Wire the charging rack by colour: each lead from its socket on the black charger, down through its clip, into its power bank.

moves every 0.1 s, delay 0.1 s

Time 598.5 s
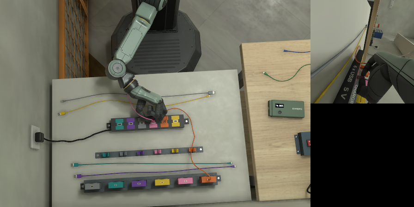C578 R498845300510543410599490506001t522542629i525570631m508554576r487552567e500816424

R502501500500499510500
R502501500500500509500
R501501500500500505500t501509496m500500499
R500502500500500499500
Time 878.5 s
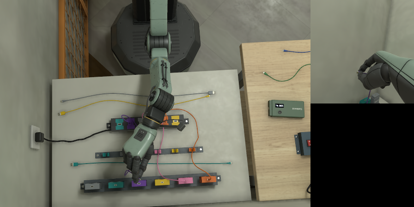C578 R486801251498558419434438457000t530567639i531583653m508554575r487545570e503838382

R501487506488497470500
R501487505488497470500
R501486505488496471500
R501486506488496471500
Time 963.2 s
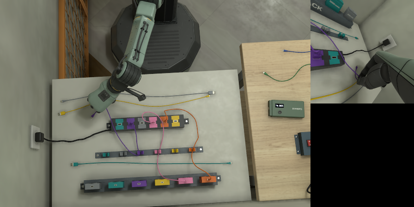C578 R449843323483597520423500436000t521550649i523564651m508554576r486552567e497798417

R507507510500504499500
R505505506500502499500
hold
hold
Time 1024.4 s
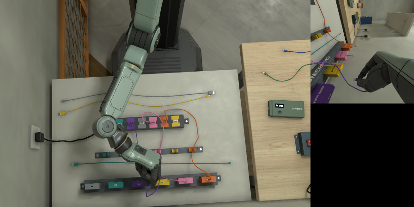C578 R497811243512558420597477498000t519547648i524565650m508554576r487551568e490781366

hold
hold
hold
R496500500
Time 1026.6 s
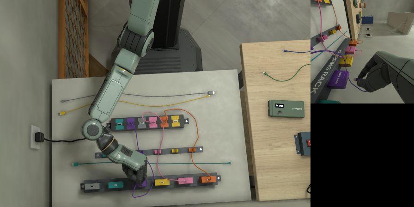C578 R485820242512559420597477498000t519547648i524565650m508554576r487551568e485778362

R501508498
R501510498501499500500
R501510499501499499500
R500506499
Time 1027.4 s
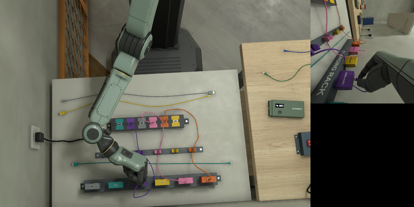C578 R485825242514560421597476499000t519547648i524565650m508554576r487551568e483776359

hold
hold
hold
R500500500499499500500
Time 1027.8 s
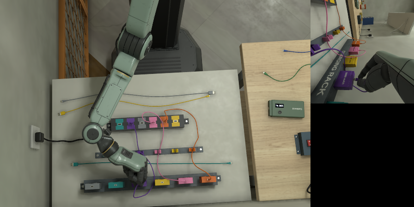C578 R485825242514560421597476499000t519547648i524565650m508554576r487551568e483776359

R499501500
R499501500499500500500
R500500500
hold
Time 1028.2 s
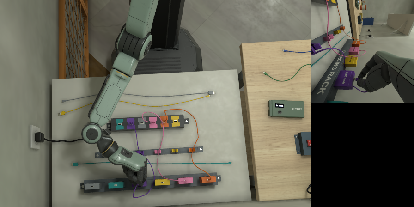C578 R485825242514559420597476500000t519547648i524565650m508554576r487551568e483776359

hold
hold
R500500499
R500501499
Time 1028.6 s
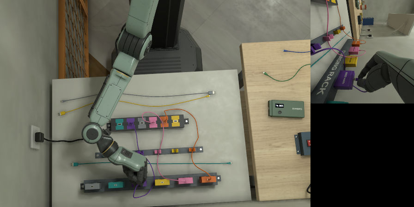C578 R485825241514559420597476500000t519547648i524565650m508554576r487551568e483776359

hold
R500501500
hold
R500501500
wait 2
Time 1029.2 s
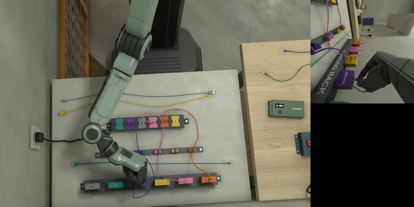C578 R485825241514559420597476500000t519547648i524565650m508554576r487551568e483776359

hold
R500501500
hold
hold
hold
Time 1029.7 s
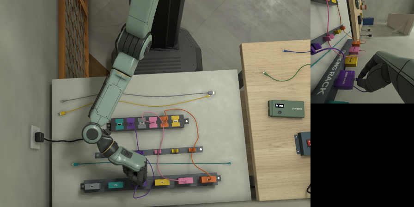C578 R485825241514559420597476500000t519547648i524565650m508554576r487551568e483776359

Rt502516494i501483493r500501500
Rt503517494i502482493m500500499
R500501500t503517494
R500501500
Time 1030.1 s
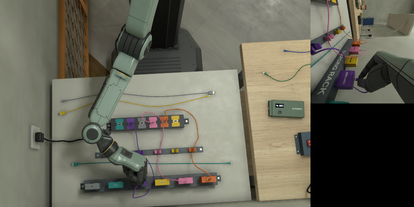C578 R485826241514559420597476500000t519547648i523565650m508554576r487552568e483776359

R500502500
hold
R499502499
hold
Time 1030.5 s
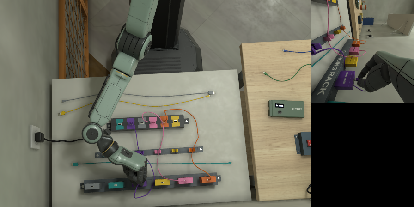C578 R485826241515558420597476500000t518548648i524565651m508554575r487552568e483776359

hold
R500502500
hold
hold
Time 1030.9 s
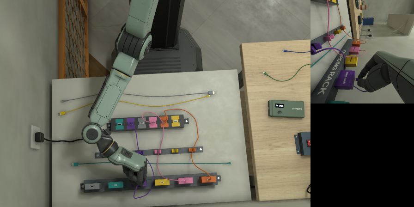C578 R485826241515558420597476500000t518548648i524565651m508554575r487552568e483776359

hold
R500503500500500498500t503519493i502480491
R500504499500500497500i502479491
R499503499500500498500
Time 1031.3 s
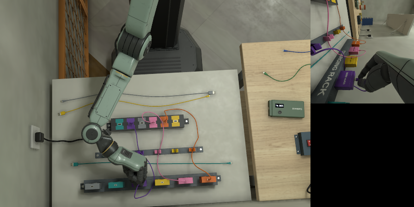C578 R485826241516558420596473500000t517548648i522565650m508554575r487552568e482775358

hold
hold
R500502500
hold
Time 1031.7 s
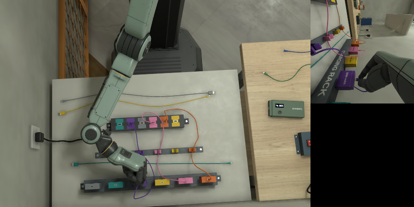C578 R485826241516558420596473500000t517548648i522565650m508554575r487552568e482775358

R499502500501500498500
R499503500501500496500
R499503500500500495500
R499504501500500496500
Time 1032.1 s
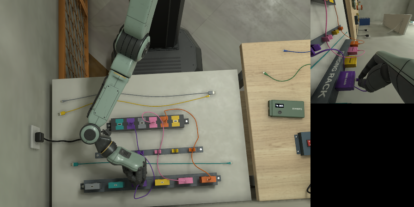C578 R485826241519557420595468500000t516548648i522565650m508554575r487552568e481774357

R500503501500500498500
R500503500
hold
hold
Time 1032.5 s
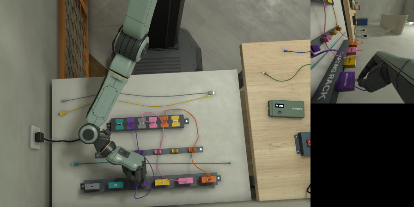C578 R485826242520556420594466500000t515549648i522565650m508554575r487552568e480774356

hold
hold
R501504500501504496500
R501505500501507492500
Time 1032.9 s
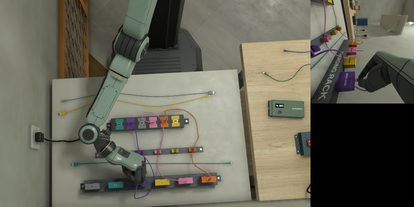C578 R485827242520556420593464498000t515549648i522565650m508554575r487552568e481774357

R500504501501505492500
R499504500501502493500
R499503499501500495500
R499503499
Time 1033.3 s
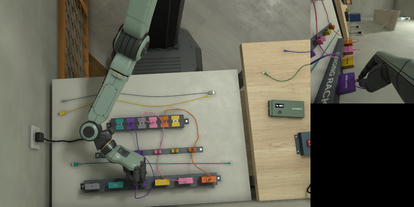C578 R485827242522555419589454494000t514549647i522565650m508554575r487552568e480774357

R501503500500500502500
R502503500500500507500
R503503500500500509500
R503503500500500509500
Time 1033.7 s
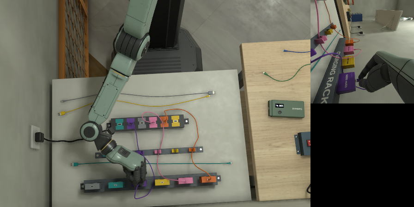C578 R485827242517556419593463494000t514549647i522565650m508554575r487552568e482776359

hold
hold
R498503499500501497500
R497503499501501493500
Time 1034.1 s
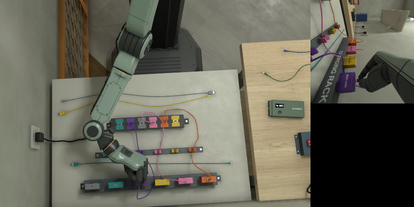C578 R485827242517556419593463494000t513549647i522565650m508554575r487552568e483776360

R498503499501500495500
R499503500
hold
hold
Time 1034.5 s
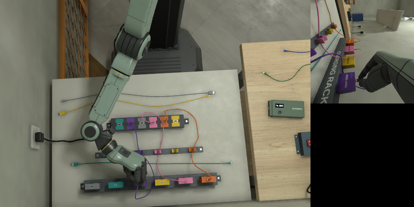C578 R485827242519555419591459493000t514549647i522565650m508554575r487552568e482775359

R500504500501500498500
R499505500501501495500
R498504499501501494500
R498504499501500494500
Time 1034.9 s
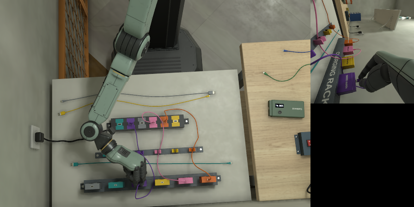C578 R485827242522554419588453493000t513550647i522565650m508554575r487552568e480774357

R498504499501500495500
R499504500501500497500
R501503500500500502500
R502503500500500508500
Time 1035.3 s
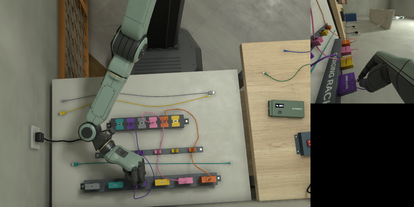C578 R485827242523554419588452493000t513550647i522565650m508554575r487552568e479773356

R503503500500500510500
R503503500500500510500
R502503500500500506500
R500504500
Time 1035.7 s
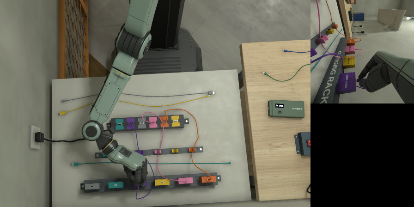C578 R486827242517556419592462493000t513550647i522565650m508554575r487552568e483776360

R498504500500500496500
R496504499501500492500
R496504499502500490500
R497504499501500490500
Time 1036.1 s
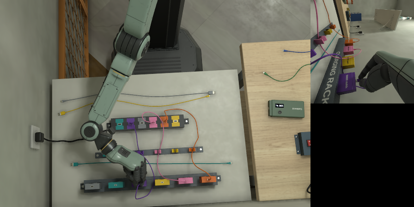C578 R485827242524554419587451493000t513550647i522565650m508554575r487552568e480774357

hold
hold
R501503501501500504500
R502503501500500508500
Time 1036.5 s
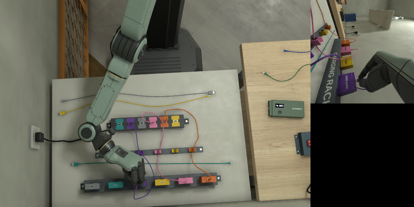C578 R485827242523554419588452493000t513550647i522565650m508554575r487552568e479773356

R503503500500501510500
R503503500500501510500
R502503500500500507500
R500504499500500502500
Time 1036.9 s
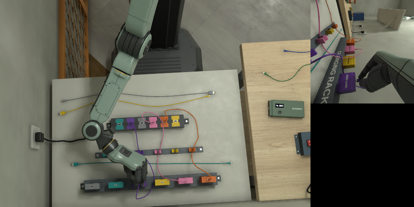C578 R485827242516556419592462493000t513550647i522565650m508554575r487552568e483776360

R498504499501500496500
R497503500501500492500
hold
hold
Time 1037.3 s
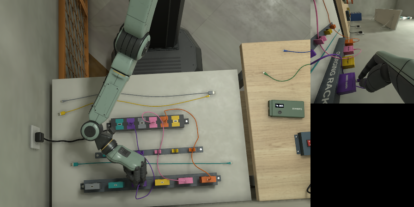C578 R485827242520555419589456493000t513550647i522565650m508554575r487552568e481775358

R500503499
hold
hold
R499504500
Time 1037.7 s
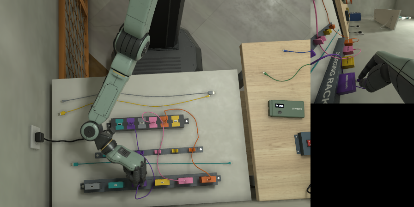C578 R485827242520555419589456493000t513550647i522565650m508554575r487552568e481775358

R498504500
R498504500
R498504499
R498504499
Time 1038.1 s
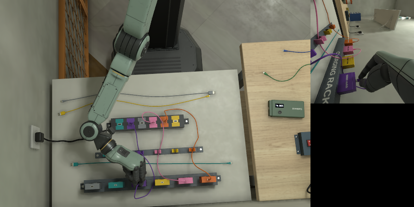C578 R484827242521555419589456493000t513550647i522565650m508554575r487552568e481774358

hold
hold
R500505500501502497500
R501507500501503495500
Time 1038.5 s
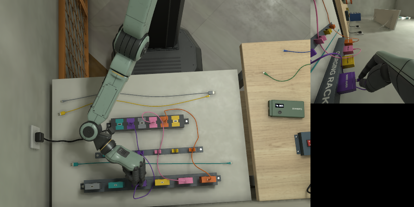C578 R484827242521554419588453491000t512550647i522566650m508554575r487552568e481774358

R502507501501502499500
R503505500501501503500
R503505500500500504500
R502505500500500503500
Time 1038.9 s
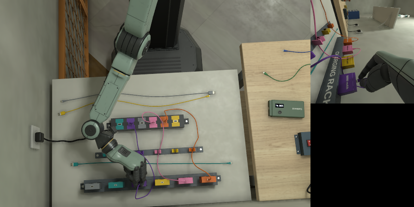C578 R485828242519554418589455491000t511551646i522566651m508554575r487552568e482776359

hold
R500504500501500500500
R498505499501500497500
R496505499501500494500
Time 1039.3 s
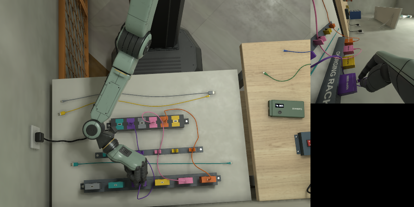C578 R485828242519554418588454490000t511551646i522566651m508554575r487552568e482776359

R495505499501500493500
R495505499501500494500
hold
hold
